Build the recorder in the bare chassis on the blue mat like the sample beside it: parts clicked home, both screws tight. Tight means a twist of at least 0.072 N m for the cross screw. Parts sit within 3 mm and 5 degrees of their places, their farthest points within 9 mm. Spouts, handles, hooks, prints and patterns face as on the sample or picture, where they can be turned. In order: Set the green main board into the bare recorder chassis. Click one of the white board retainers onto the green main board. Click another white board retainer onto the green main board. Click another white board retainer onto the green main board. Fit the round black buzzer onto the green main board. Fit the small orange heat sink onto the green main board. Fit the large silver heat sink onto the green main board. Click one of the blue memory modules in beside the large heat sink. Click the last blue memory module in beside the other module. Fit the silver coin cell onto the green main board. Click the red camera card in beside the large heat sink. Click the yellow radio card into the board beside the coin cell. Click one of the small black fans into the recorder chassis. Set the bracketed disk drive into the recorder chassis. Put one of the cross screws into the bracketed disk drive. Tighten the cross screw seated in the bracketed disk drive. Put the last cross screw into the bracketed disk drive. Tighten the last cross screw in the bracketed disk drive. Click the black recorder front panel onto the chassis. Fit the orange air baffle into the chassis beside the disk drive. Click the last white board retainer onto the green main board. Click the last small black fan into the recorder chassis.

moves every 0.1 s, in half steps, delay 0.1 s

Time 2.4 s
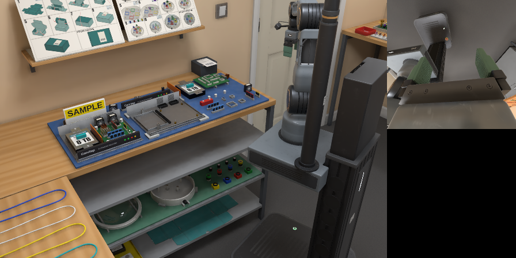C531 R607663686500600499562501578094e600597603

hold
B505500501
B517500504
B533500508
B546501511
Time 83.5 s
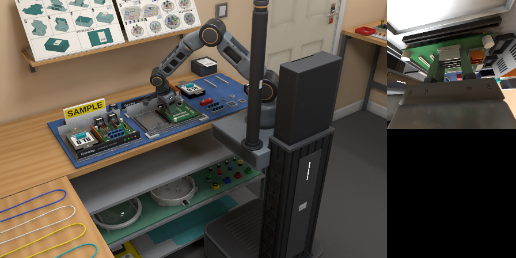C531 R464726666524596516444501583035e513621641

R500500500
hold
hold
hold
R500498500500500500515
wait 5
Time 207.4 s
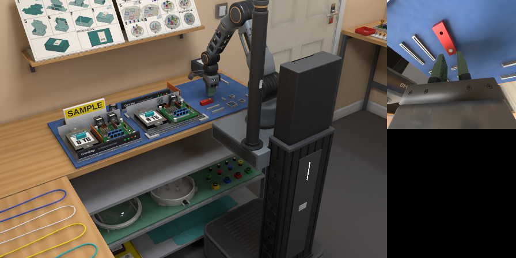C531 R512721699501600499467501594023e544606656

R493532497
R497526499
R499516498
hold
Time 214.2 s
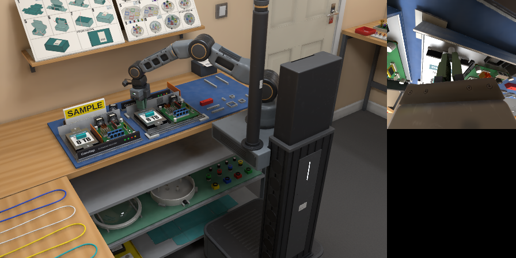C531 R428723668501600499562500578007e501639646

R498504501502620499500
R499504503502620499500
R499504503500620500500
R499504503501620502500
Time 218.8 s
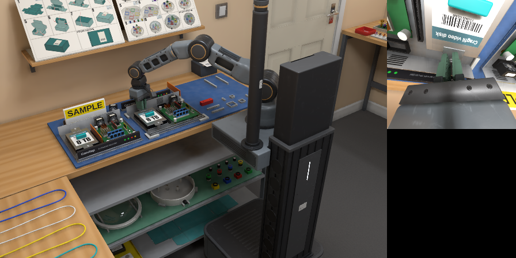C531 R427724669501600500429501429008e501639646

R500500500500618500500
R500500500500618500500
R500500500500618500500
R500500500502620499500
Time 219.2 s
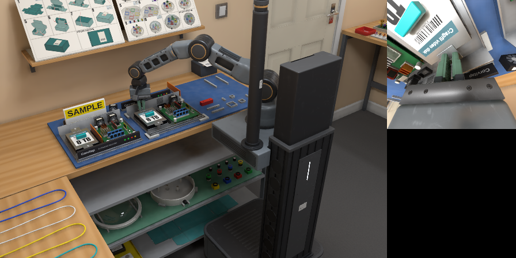C531 R428724669501600499401501510008e501639646

R499500498502620499500
R497500499500618500500
R497500499500618500500
R497500499501618502500
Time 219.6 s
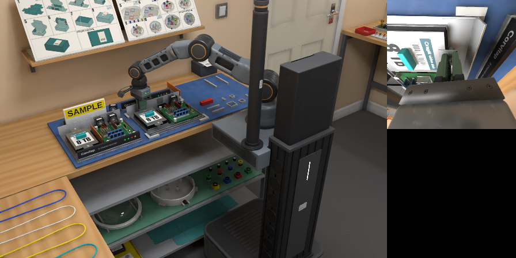C531 R428724668502600499446501584008e501639646

R497500499501618502500
R497500502500620500500
R497500502500620500500
R497500502501618502500
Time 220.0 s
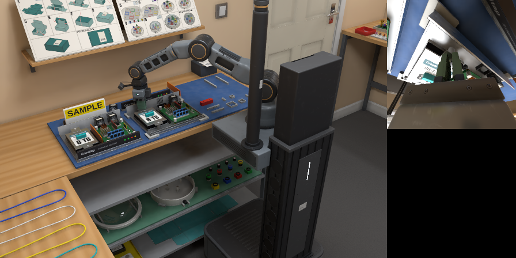C531 R428724668502600499532500595008e501639646

R497500502503618501500
R497500502502620499500
R497500502501618502500
R498500504501618502500
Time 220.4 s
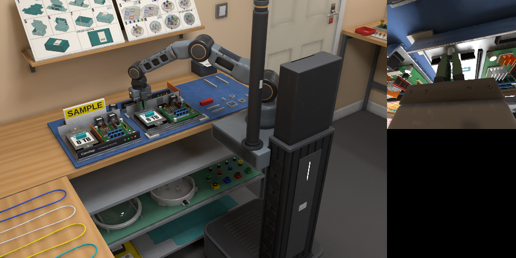C531 R428724668502600499594498534008e501639646

R499500503501618502500
R499500503501620502500
R499500503502620499500
R499500503502618499500
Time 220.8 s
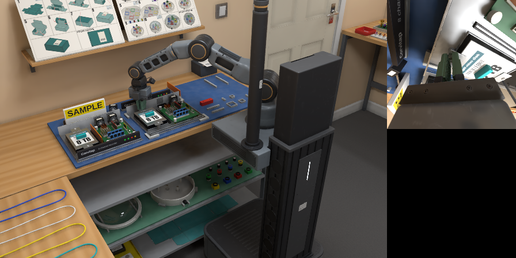C531 R427724668501600499585499448008e501639646

R499500503500618500500
R501500502501620502500
R501500502502602499505
R501500502502518499500
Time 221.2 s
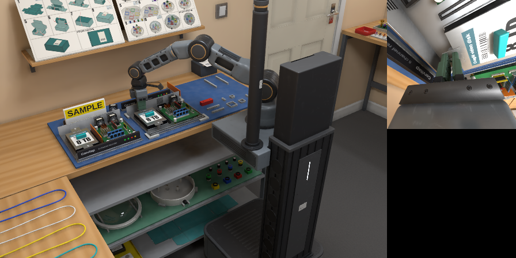C531 R427724668501600499514499401008e501639646

R501500502500430500500
R501500502500390500500
R500500500500382500500
R500500500498380501500
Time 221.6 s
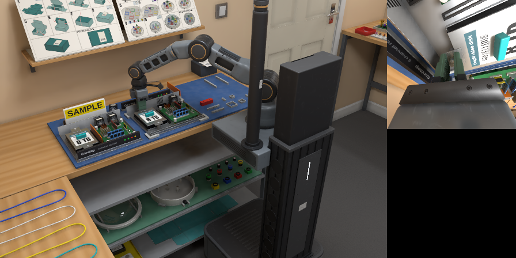C531 R427724669501600500558499419013e501639646

R500500500498380501500
R500500500500382500500
R500500500500382500500
R500500500500382500500
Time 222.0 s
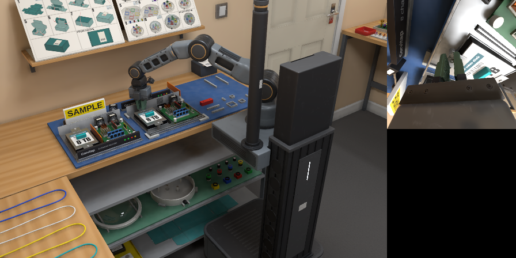C531 R427724669501600500600499495013e501639646

R501500502500380500500
R502500499500380500500
R500500500500382500500
R500498500499382498500
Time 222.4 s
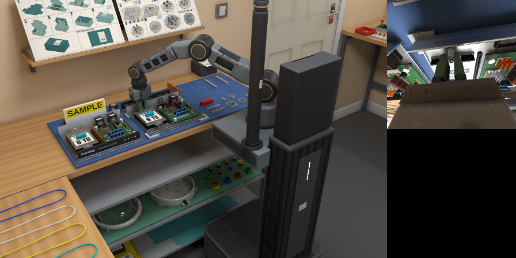C531 R428724668501600500566499575013e501639646

R500498500499382498500
R500500500498382501500
R500500500498380501500
R500500500500380500500
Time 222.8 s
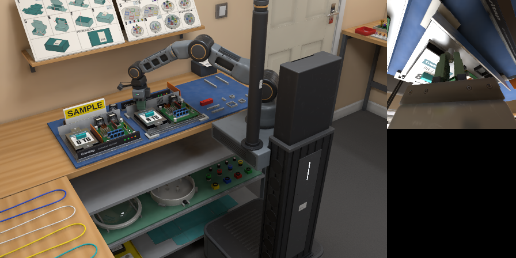C531 R427724668501600499483501598013e501639646

R500500500500382500500
R500500500500382500500
R501500502500382500500
R500500500500382500500
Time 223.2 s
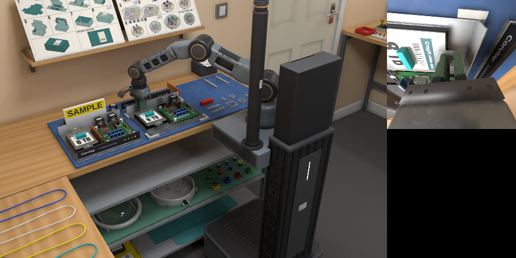C531 R427724669501600500412501548013e501639646

R500500500498380501500
R500500500498380501500
R500500500500382500500
R500500500500382500500
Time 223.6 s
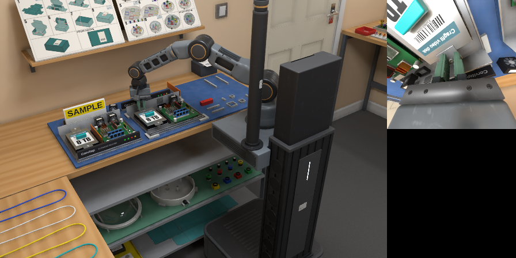C531 R427724669501600499408501461013e501639646

R502500499500390500494
R501500502500430500500
hold
R500500500
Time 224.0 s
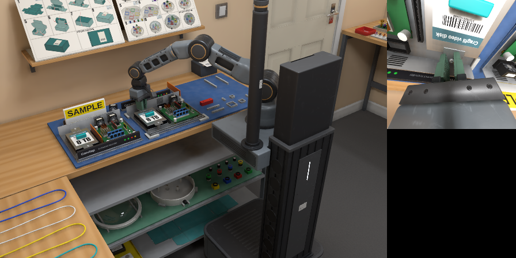C531 R427724669501600500450501414011e501639646

R500500500500500500500
hold
hold
hold
R500500500500550500500
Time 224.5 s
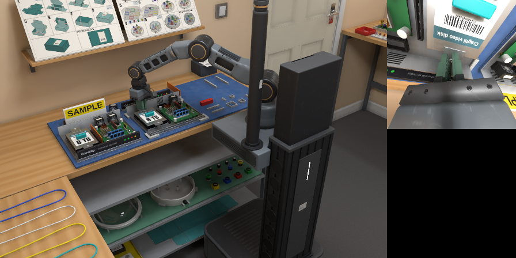C531 R427724668501600500450501413008e501639646

R500500500500600500500
R500500500500618500500
R500500500500618500500
R500500500500618500500
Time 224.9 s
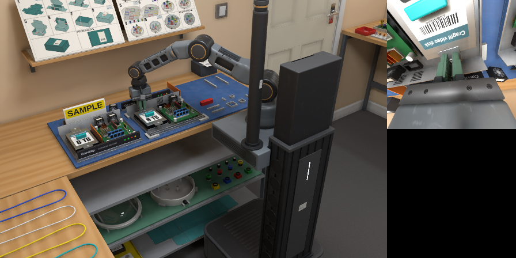C531 R427724669501600499403501477008e501639646

R500500500500618500500
R500500500502620499500
R500500500502620499500
R497500499500618500500
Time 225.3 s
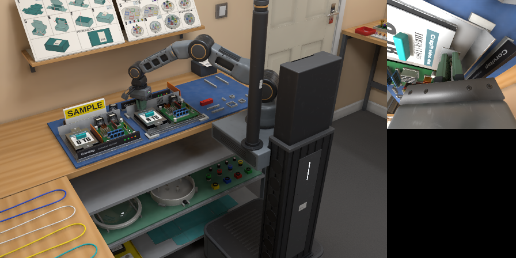C531 R428724669502600500421501562008e501639646

R497500499500618500500
R497500499501620502500
R498500501501620502500
R498500501500618500500
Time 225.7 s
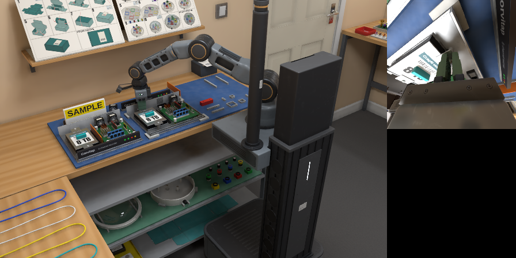C531 R428724668501600500499500600008e501639646

R497500502500618500500
R497500502500620500500
R497500502502618499500
R497500502503618501500
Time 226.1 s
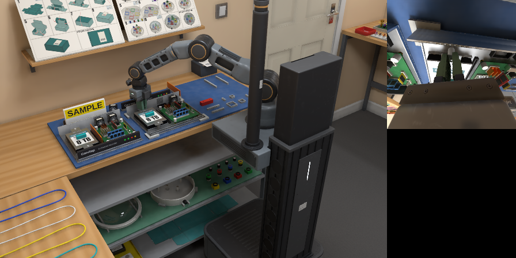C531 R428724668502600499577499563008e501639646

R498500504501620502500
R499500503501620502500
R499500503502618499500
R499500503502618499500
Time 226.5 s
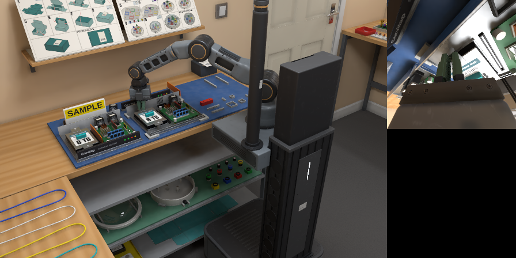C531 R428724668502600499598498479008e501639646

R499500503501618502500
R499500503501618502500
R499500503502618499500
R501500502502620499500
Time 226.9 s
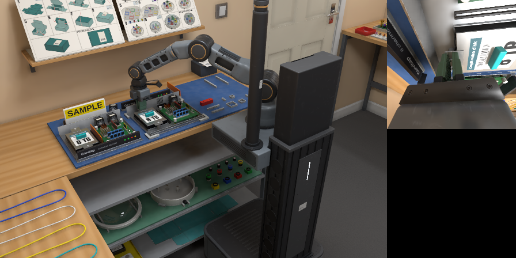C531 R427724668501600499545499410008e501639646

R501500502500602500505
R501500502500520500500
R501500502500430500500
R501500502500388500500
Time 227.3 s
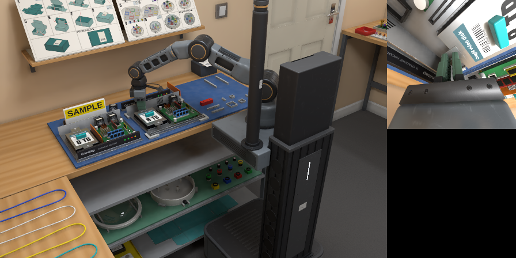C531 R427724668501600499528499404008e501639646

R501500502500380500500
R500500500500380500500
R500500500500380500500
R500500500500380500500
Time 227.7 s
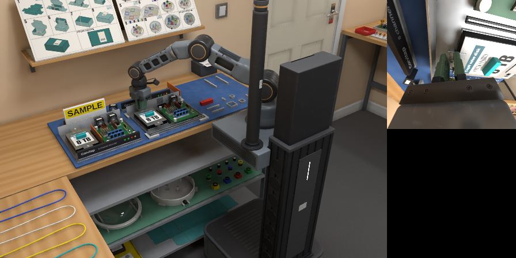C531 R427724669501600500593499463013e501639646

R500500500498382501500
R500500500498382501500
R500500500500382500500
R500500500500382500500
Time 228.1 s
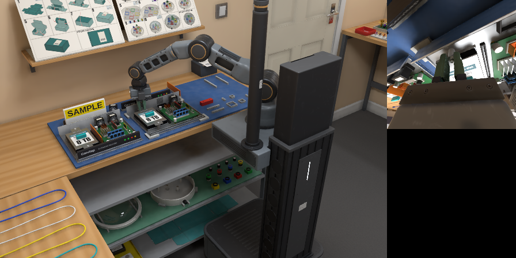C531 R427724669501600500587499549013e501639646

R500500500500380500500
R501500502500382500500
R502500499500382500500
R502500499500380500500
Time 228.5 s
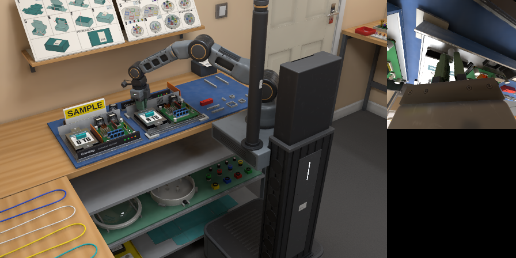C531 R427724669501600500516500599013e501639646

R500500500500380500500
R500500500499382498500
R500500500499382498500
R500500500500382500500
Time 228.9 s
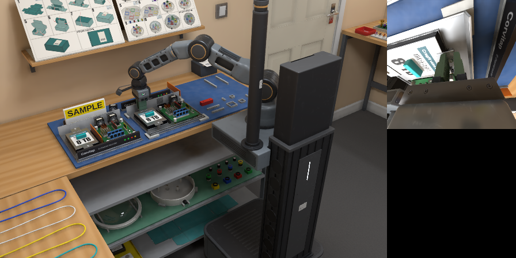C531 R427724669502600500433501574013e501639646

R500500500498380501500
R500500500498380501500
R500500500500382500500
R500500500500382500500
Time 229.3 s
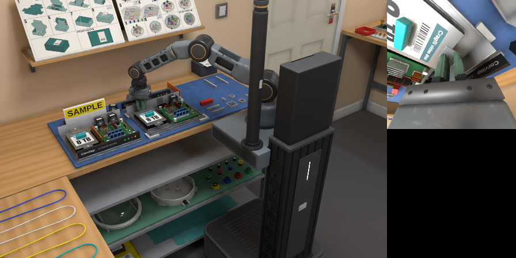C531 R427724669501600500400501494013e501639646

R500500500500380500500
R500500500500380500500
R500500500498390501494
R500500500498432501500
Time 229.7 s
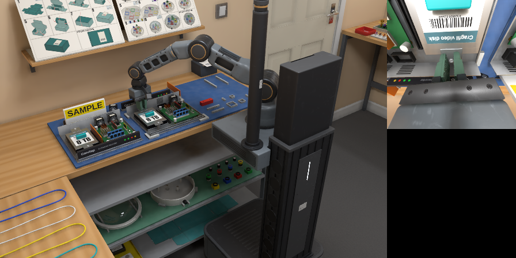C531 R427724668501600500441500420013e501639646

R501500502500476500500
hold
hold
R500498500500500500500
hold
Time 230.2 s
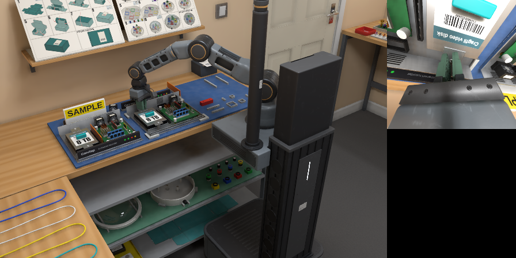C531 R427724668501600500450500414008e501639646

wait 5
R500498500500550500500
R500498500500600500500
R500498500500618500500
R500498500500618500500
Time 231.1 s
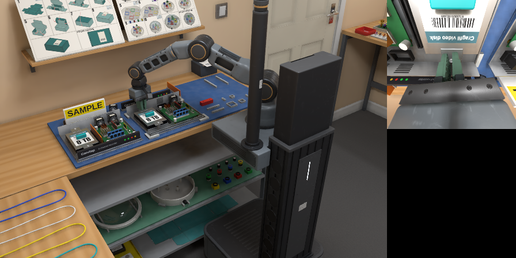C531 R427724669501600499416501446008e501639646

R500498500502618499500
R500498500502618499500
R499498498500620500500
R499498498501620502500
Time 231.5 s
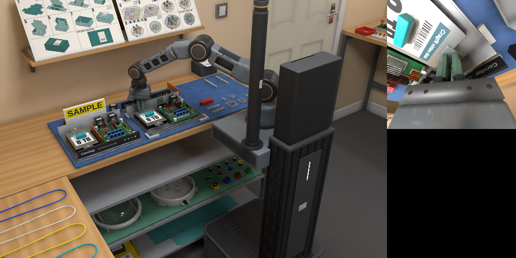C531 R428724669502600500405502532008e501639646

R497498499501618502500
R497498499500618500500
R497498499500618500500
R497498499500618500500
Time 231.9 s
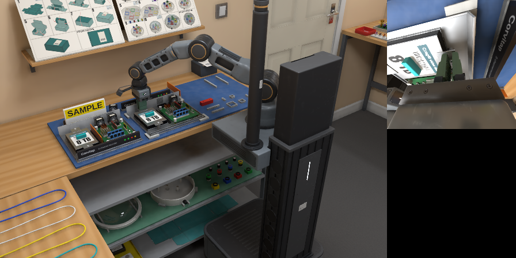C531 R428724668502600499466501594008e501639646

R496498500501620502500
R497498502501620502500
R497498502501618502500
R497498502500618500500
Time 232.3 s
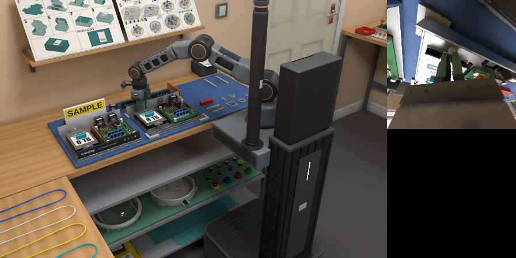C531 R428724668502600499552500585008e501639646

R497498502500618500500
R497498502503620501500
R497498502503620501500
R499498503501618502500
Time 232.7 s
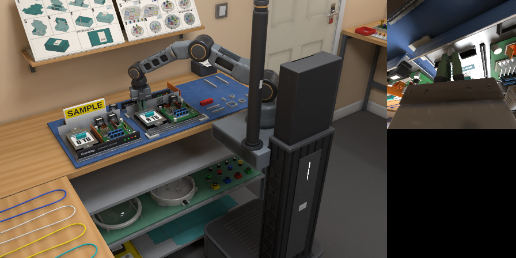C531 R428724668502600500599498512008e501639646

R499498503501618502500
R499498503500620500500
R499498503500618500500
R499498503502618499500
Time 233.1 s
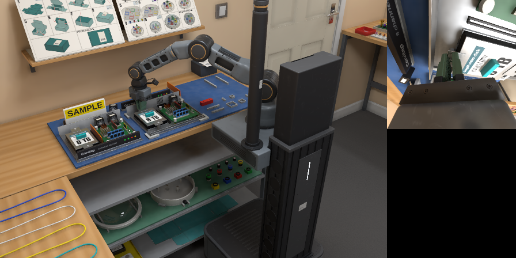C531 R427724668501600499571498430008e501639646

R501498502502620499500
R501498502503604501505
R501498502500520500500
R501498502500430500500
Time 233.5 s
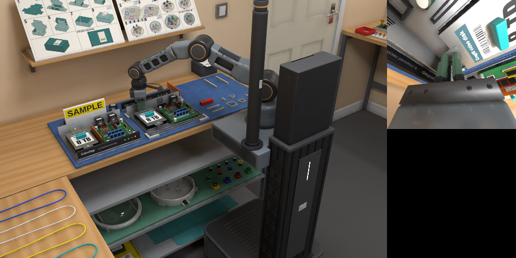C531 R427724668501600500504500400009e501639646

R500500500500388500500
R499500498500382500500
R502500499500382500500
R503500501500380500500
